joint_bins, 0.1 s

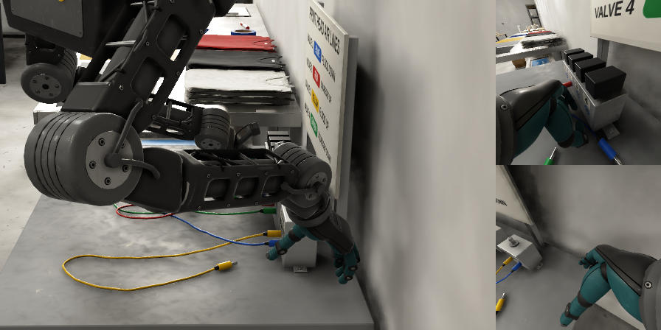R joints -52 14 3 132 21 -47 37, 242 -211 102, -3 53 -85, 90 -36 -26, 96, tips 15 -12 123, 21 106 124, 4 106 125, -13 107 122. L joints 4 30 -33 84 -15 -46 110, 529 278 11, 35 -30 -89, -64 -77 0, 15, tips 17 -26 106, 17 -68 108, 6 -43 74, -10 -40 66. Torso joints 586. Base. Camera -558 -1109 666, 57 76 -32, 80 -60 2

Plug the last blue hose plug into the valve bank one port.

128 128 128 128 128 128 128 255 128 128 128 128 128 128 128 128 128 128 128 128 129 126 128 124 127 130 129 39 128 128 128 128 128 128 128 128 128 128 128 128 128 128 128 128
